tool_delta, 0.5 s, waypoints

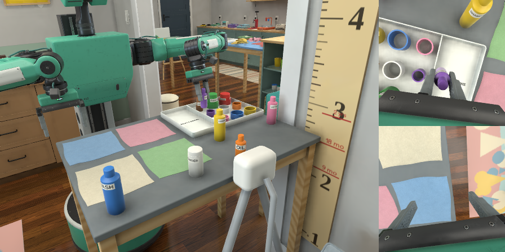R -427 357 824, 0 100 0, -83 0 -55, 110. L 44 370 1113, 15 96 -22, -81 -1 -59, 28. Base. Camera 489, -2 41 91, 100 5 0

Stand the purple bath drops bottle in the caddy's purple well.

R500500500500500500500 L464436512501499495489
